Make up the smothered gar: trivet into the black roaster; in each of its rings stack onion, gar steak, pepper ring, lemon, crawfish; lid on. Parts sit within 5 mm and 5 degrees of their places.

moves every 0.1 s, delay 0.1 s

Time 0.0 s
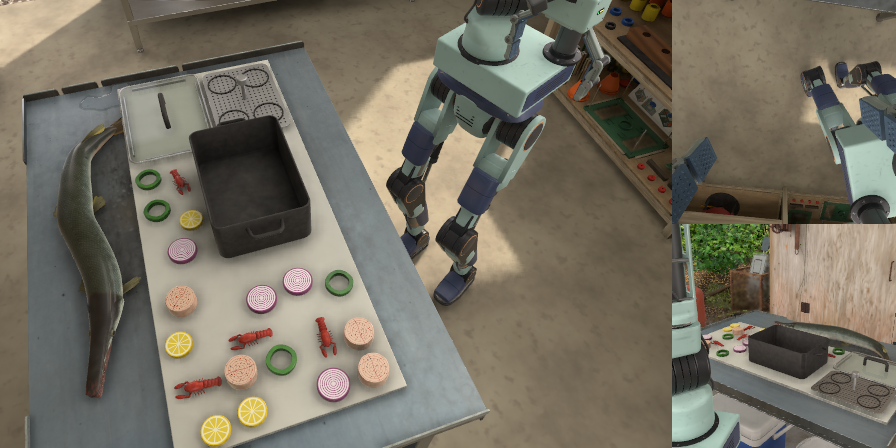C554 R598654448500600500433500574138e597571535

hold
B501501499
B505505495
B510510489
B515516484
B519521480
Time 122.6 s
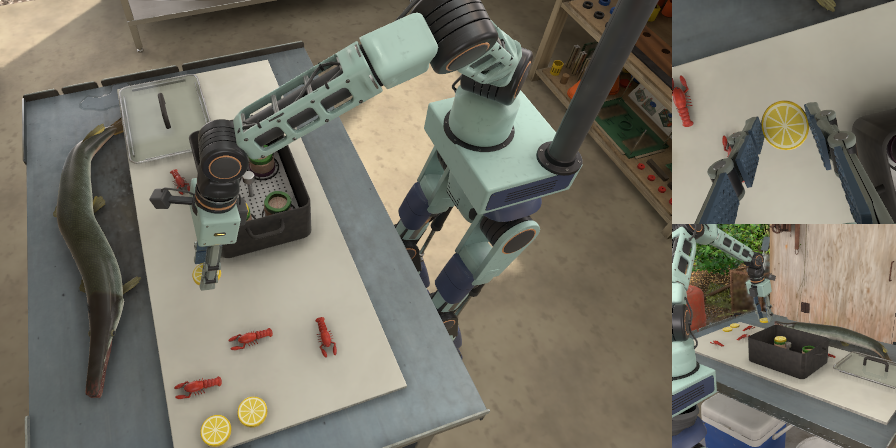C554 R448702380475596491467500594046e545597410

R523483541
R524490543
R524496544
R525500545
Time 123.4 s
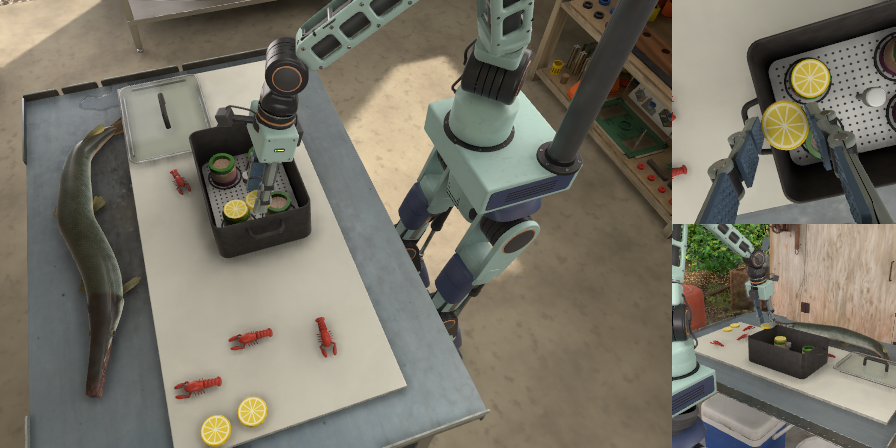C554 R469696417475596491467500594046e559578435

R513506524
R506504513
R502501504500500499500
hold
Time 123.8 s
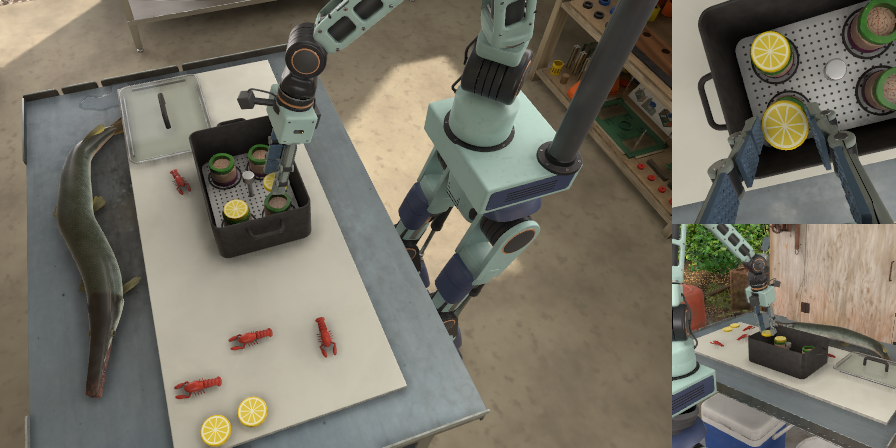C554 R474698426475596491467500594046e560576439

hold
R499510500
R499520500
R499526499
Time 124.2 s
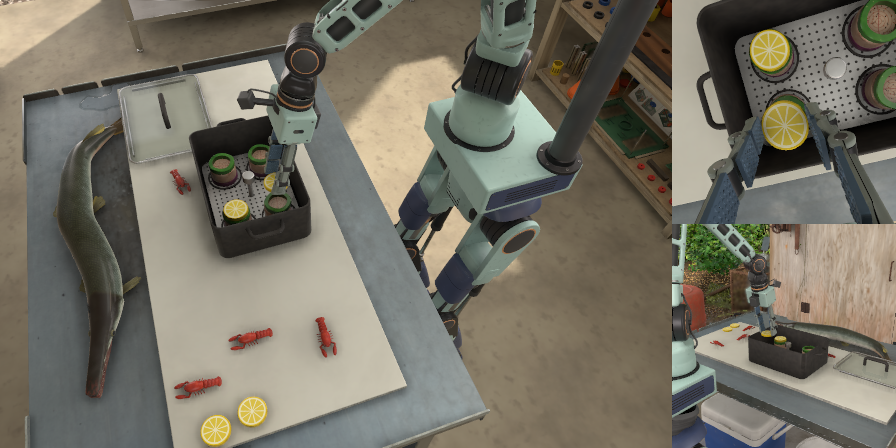C554 R474701426476597491467500594046e558578436

R500526499
R500520500
R500513500500500500515
R501507500
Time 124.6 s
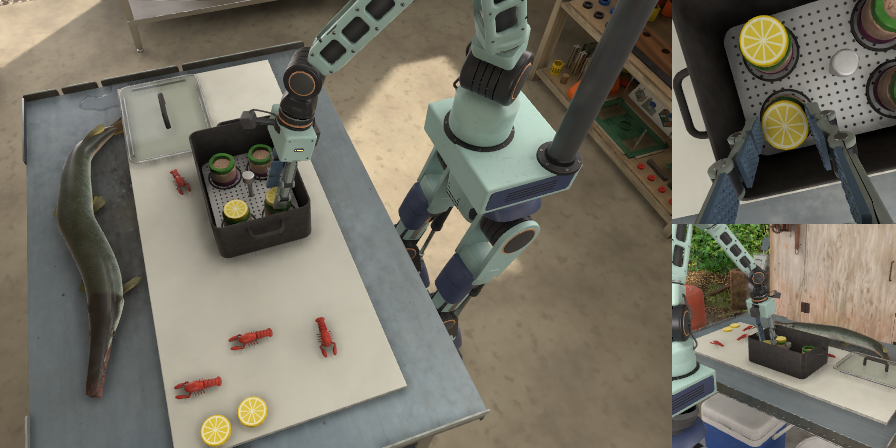C554 R473711426476597491467500594047e552580433

R500503500
R500501500
hold
hold
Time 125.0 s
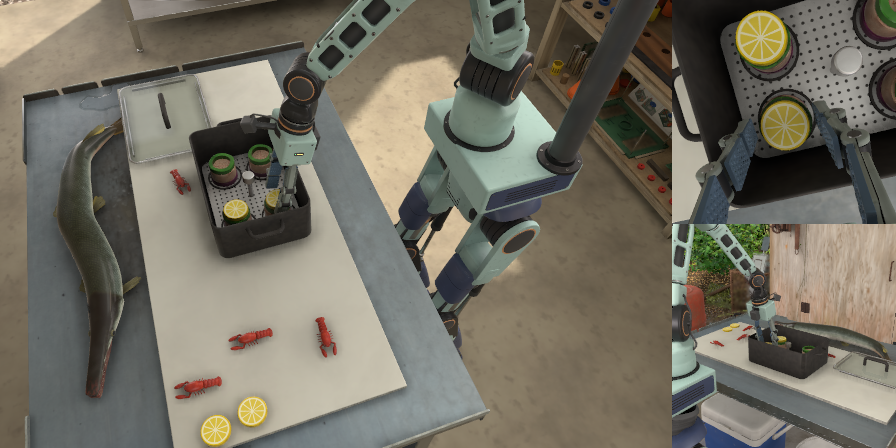C554 R474712426476597491467500594062e551581433

R500489500
R500476499500500500505
R500463492
R499458483500499500500
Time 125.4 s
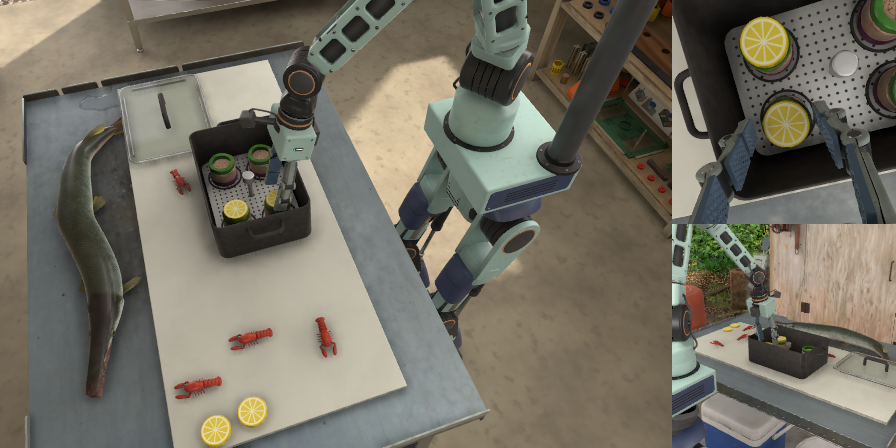C554 R474705426476597491467500594066e557578436

R498469467500496500500e516497496
R497485452501493499500
R497496444501489499500
R497500443501485499500
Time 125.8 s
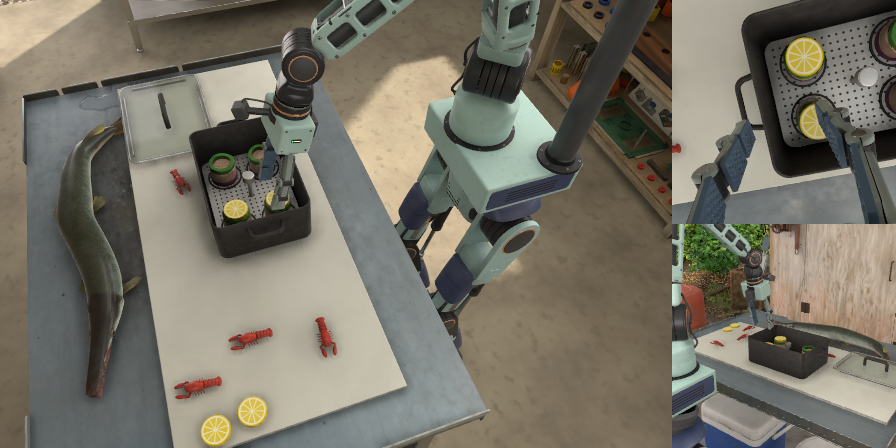C554 R473694409477597490460500592067e561579431

R497504444500483499500
R497509444500482499500
R497513445500483499500
R498515446500483499500
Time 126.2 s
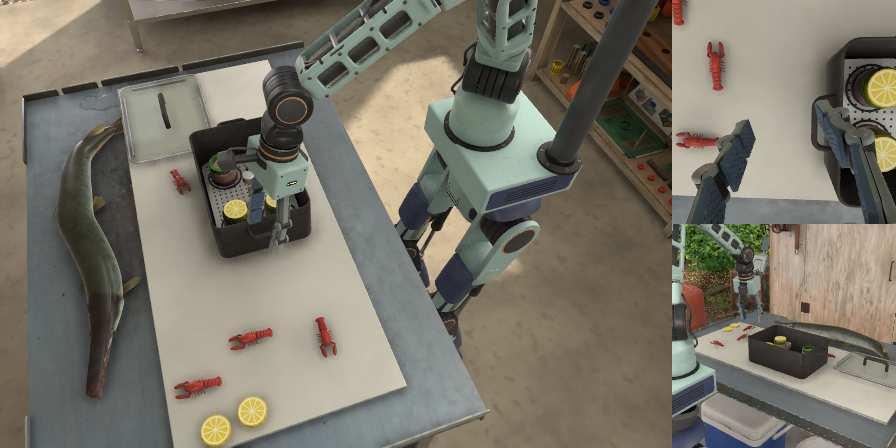C554 R472697385482597486438500579067e555585420

R498516447501483499500e485523472
R497516445501483499500e485526471
R497516445500483499500e484527474
R497515446500483500500
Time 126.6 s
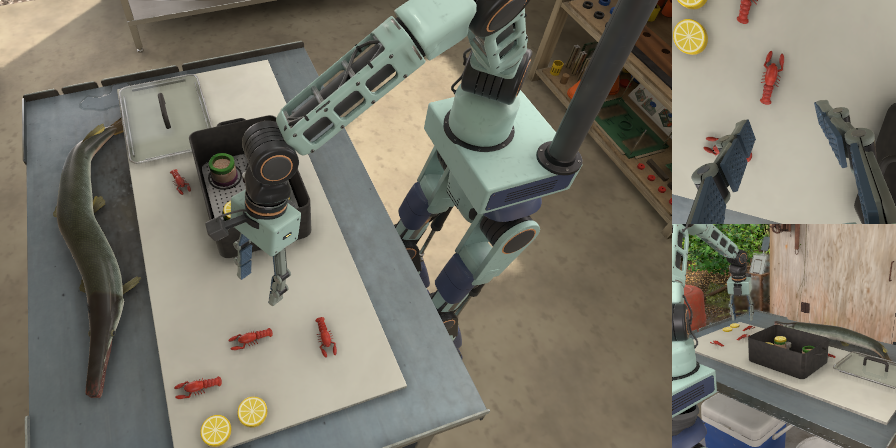C554 R471704361488598485420500561067e548597408

R497515447500483500500
R497515446500484500500
R497516446500487500500
R497515449500490500500
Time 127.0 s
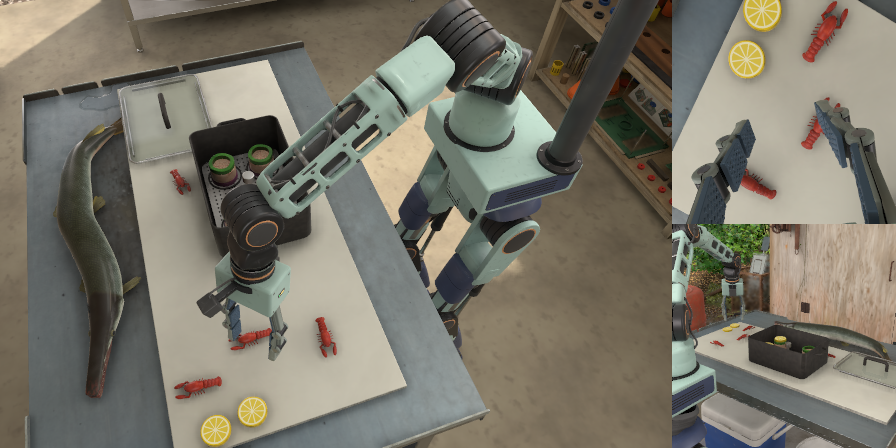C554 R470711338493598484408500539067e540612397

R497513458500494500500
R498510468499497500500
R498504483499499501500
R499500495
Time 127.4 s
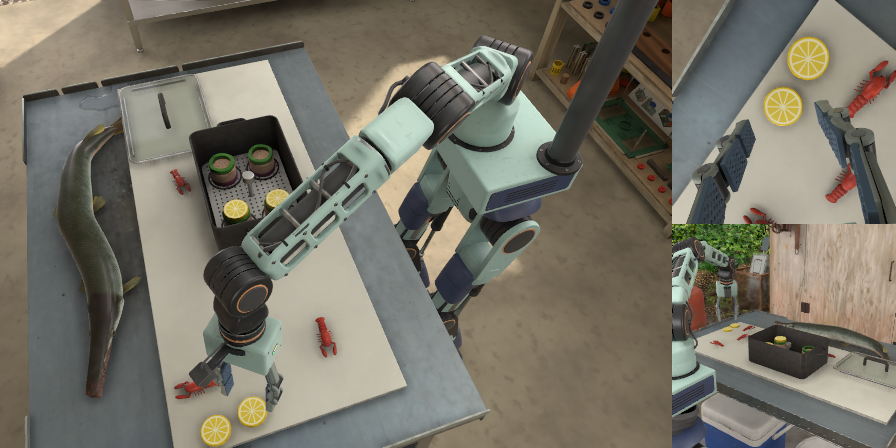C554 R469716322495599484405500532067e535626391

hold
R500500500
hold
hold
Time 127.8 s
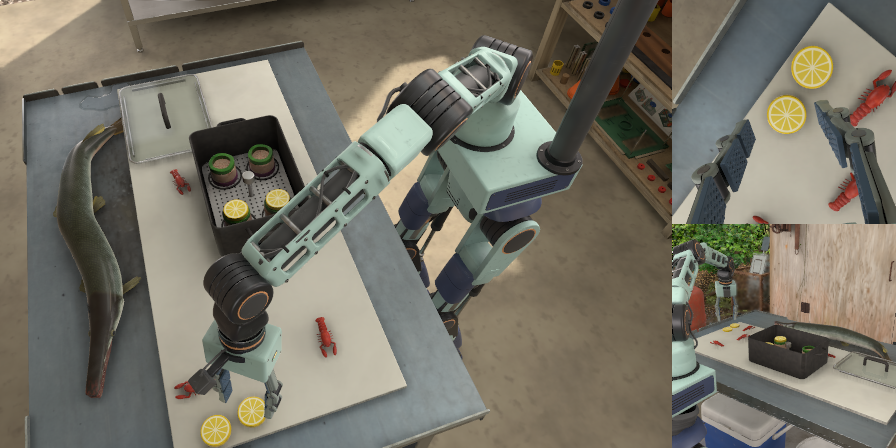C554 R469716321494599484405500532067e535626391

R499509500
R499519500
R499525500
R500524500
